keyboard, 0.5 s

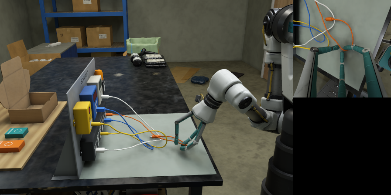R 122 515 833, -45 88 15, 84 47 -27, 16, tips 0 -17 199, 12 6 199, -11 7 199. Camera 541, -1 36 93, 100 2 0

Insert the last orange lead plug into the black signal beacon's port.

> d1 r28
